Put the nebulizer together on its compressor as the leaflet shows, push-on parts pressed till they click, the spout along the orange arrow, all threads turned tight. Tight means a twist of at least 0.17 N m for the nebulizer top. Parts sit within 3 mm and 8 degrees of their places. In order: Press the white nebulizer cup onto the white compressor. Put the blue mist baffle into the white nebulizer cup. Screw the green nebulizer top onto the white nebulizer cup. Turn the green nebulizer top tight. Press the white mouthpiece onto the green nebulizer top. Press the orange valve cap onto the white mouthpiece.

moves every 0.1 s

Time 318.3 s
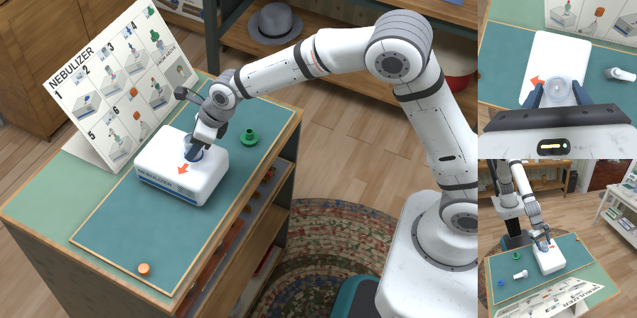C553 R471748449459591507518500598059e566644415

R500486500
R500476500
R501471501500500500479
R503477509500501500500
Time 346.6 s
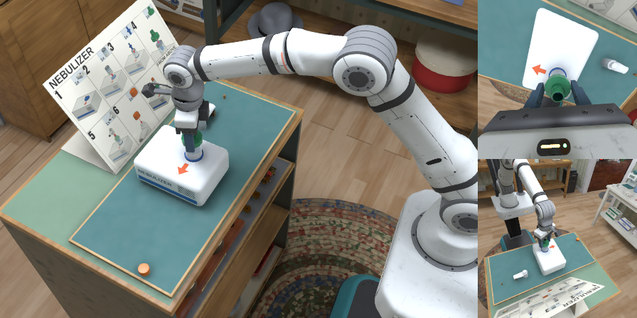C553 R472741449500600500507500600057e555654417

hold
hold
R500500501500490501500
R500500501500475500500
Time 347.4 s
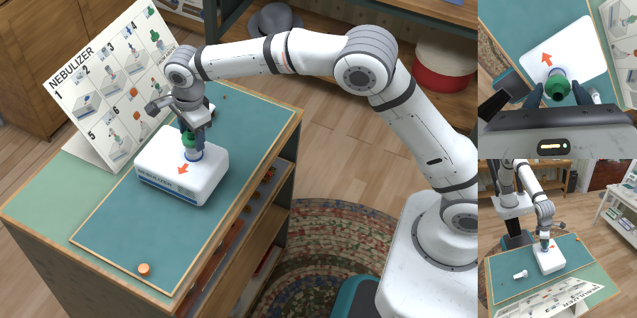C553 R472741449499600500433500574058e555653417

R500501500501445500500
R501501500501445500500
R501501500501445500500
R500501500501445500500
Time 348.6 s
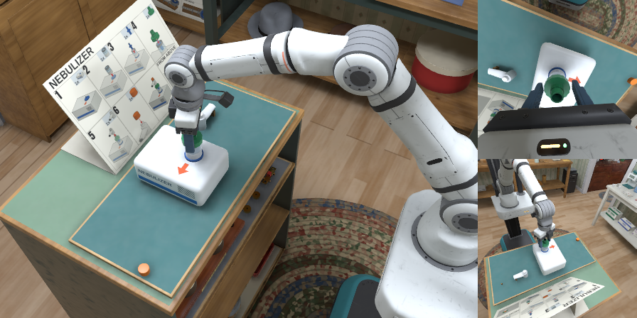C553 R473741449500600500500500400058e555653417

R500501500501445500500
R500501500501445500500
R501500500501445500500
R500501500501445500500
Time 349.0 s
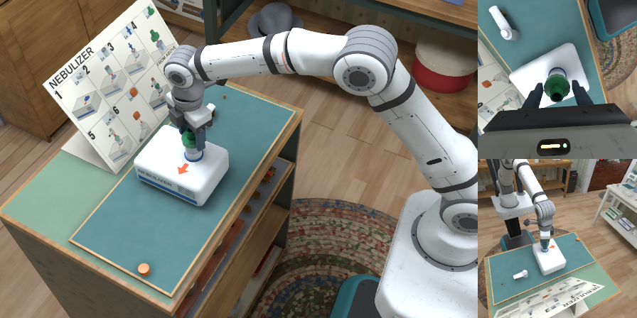C553 R472741449500600500572500430058e555653417

R500501500501445500500
R500501500501445500500
R500501500501445500500
R500501500501445500500
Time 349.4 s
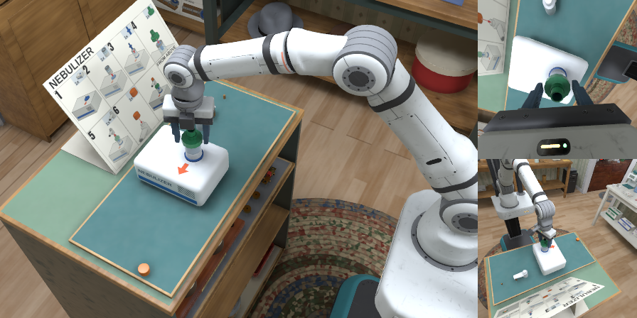C553 R472741449500600500600500503058e555653417

R500501500501444500500
R500501500501444500500
R500501500501449500500
R501501500501456500500
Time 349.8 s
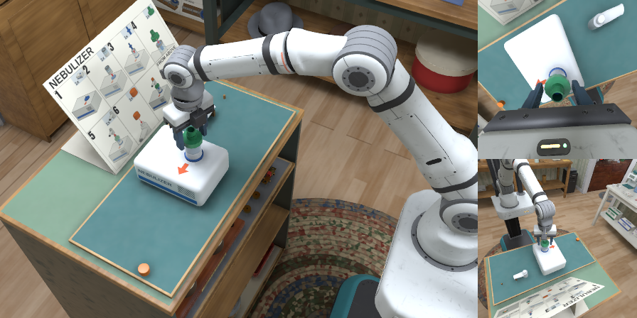C553 R472741449500600500576500565058e555654417

R501500500500470501500
R500500500500486501500
R500501500
R500502499500500500460
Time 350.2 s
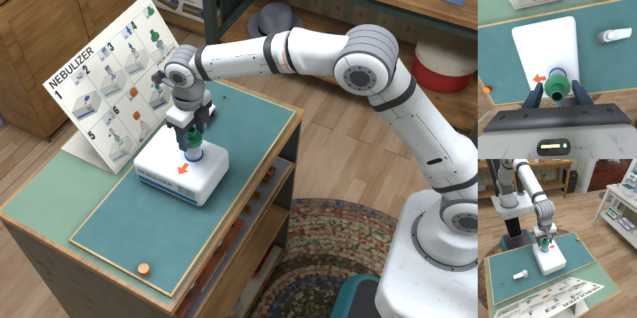C553 R472741449499600500555501584058e555653417

R500501500500501500460
R500501500500500500460
R500501500500500500460
R500501500500500500490
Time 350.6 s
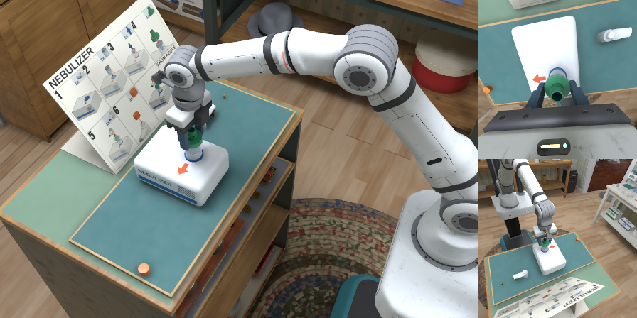C553 R472741449499600500555501583049e555653417

R500501500500510500490
R500501500500525500490
R500501500499539500500
R500501500499549500500
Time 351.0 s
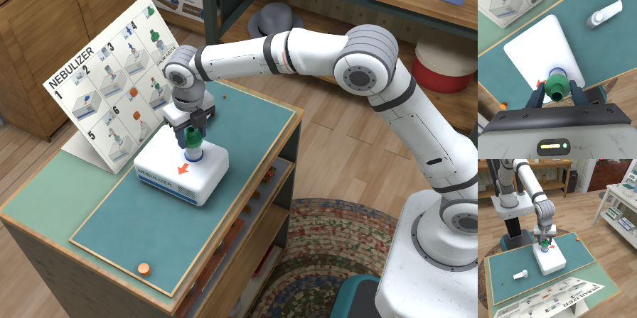C553 R472741449499600500584501554049e555653417

R500501500499554500500
R500501500498555500500
R500501500498555500500
R500501500498555501500
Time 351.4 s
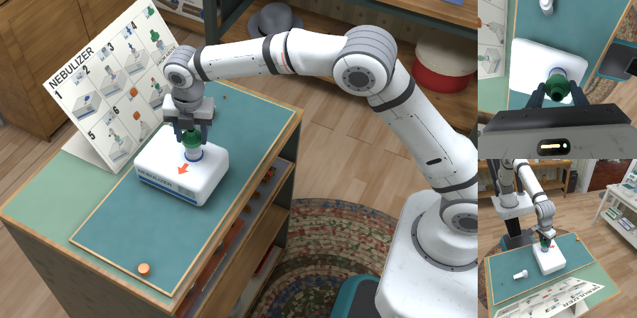C553 R472741449500600500599500488049e555654417

R500501500499556501500
R500501500499556500500
R501501500499555501500
R501501500499555501500
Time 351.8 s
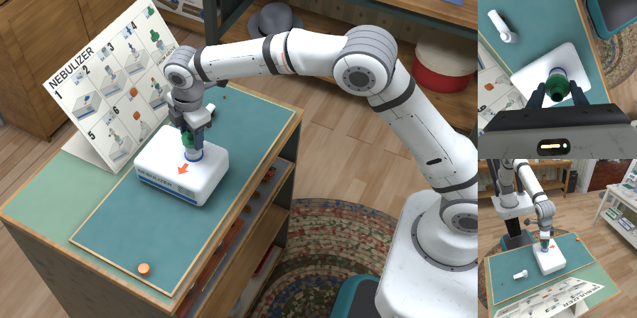C553 R472741449499600500552501415049e555653417

R501501500498555500500
R501501500498555500500
R501501499498555500500
R501501499498556500500
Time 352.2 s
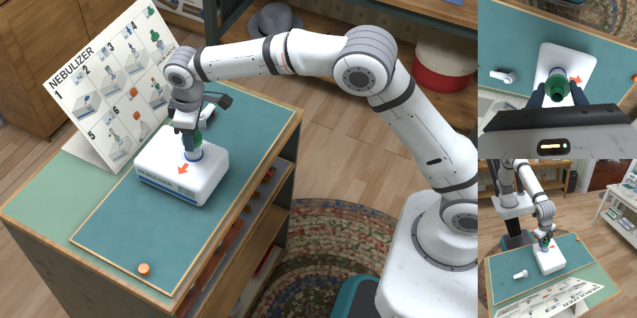C553 R472741449500600501475501403049e555653417

R501501499498556501500
R501501499497555501500
R501501499497555501500
R501501499497555502500
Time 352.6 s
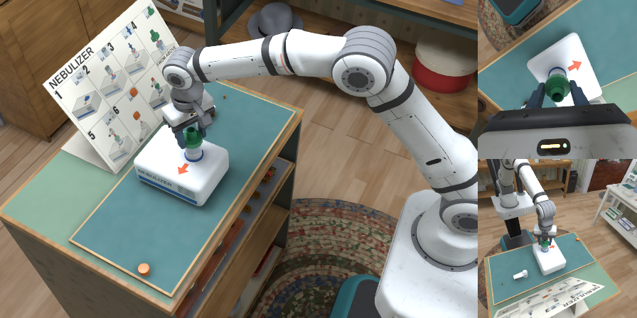C553 R472741449501600501413501451049e554654417

R500500499498555502500
R500500499498556502500
R500500499498556502500
R500500499498555503500
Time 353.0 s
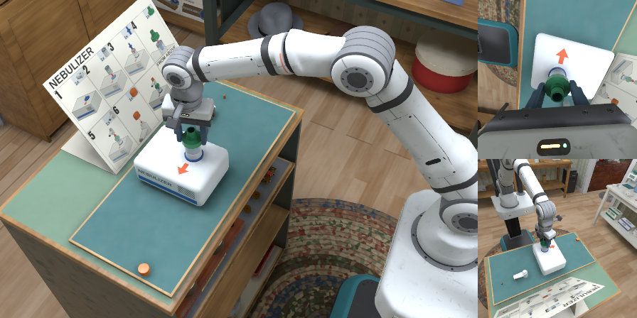C553 R472741449501600500404501528049e554654417

R500500499499555503500
R500500499499555502500
R500500499500555502500
R500500499500555502500
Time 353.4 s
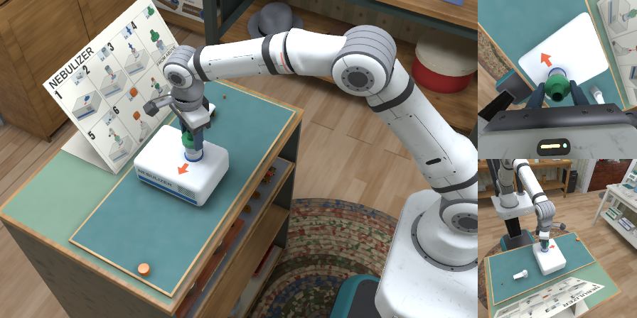C553 R472741449500600500453501588049e554654417

R500500499500551501500
R500500499500545501500
R500500499500531501500
R500500499500514501500
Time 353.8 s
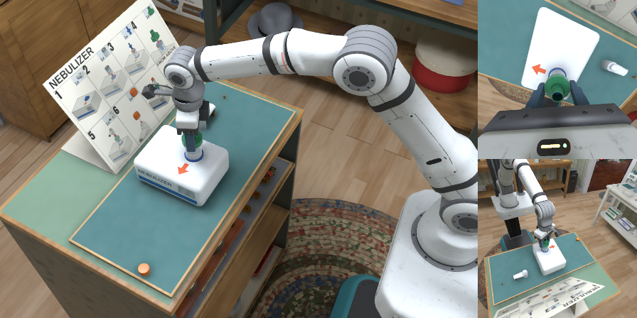C553 R472741449500600500506500600049e555653417

hold
hold
R500500499500500500510
R500500499500500500509
hold
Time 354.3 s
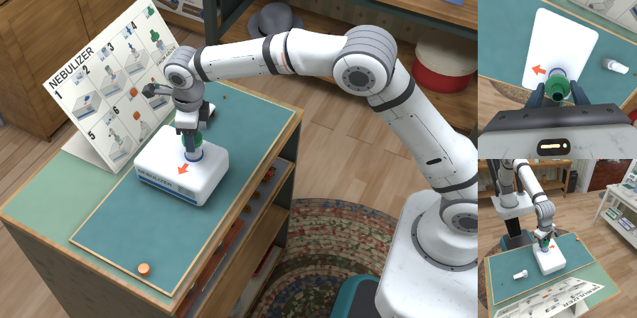C553 R472741449500600500507500600056e555653417

hold
R500501501500496500500
R500501501500483500500
R500501500500468500500
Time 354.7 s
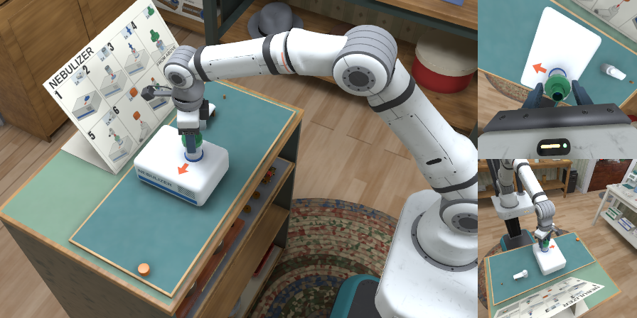C553 R472741449500600500491500600058e555653417

R501501500501455500500
R501501500501448500500
R500501500501445500500
R500501500501445500500
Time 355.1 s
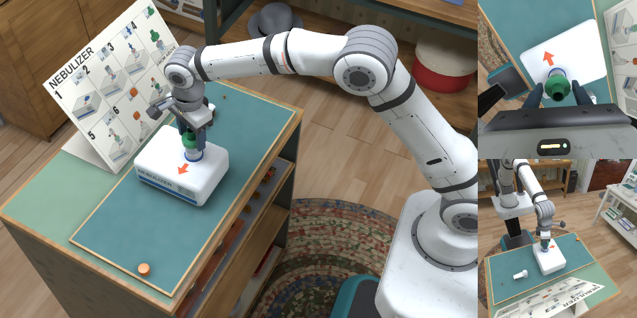C553 R472741449499600500426500567058e555653417

R500501500501445500500
R500501500501445500500
R500501500501445500500
R500501500501445500500
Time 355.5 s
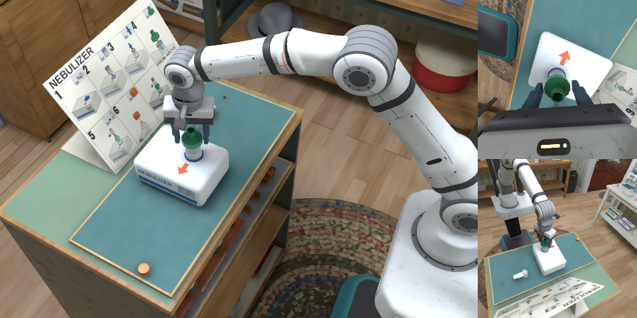C553 R472741449499600500400499494058e555653417

R501501500501445500500
R501501500501445500500
R500501500501445500500
R500501500501444500500
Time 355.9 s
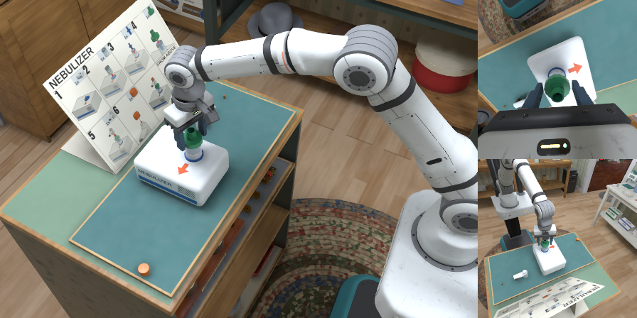C553 R472741449499600500428499431058e555653417

R500501500502444500500
R501501500502445500500
R500501499501445500500
R500501500501445499500
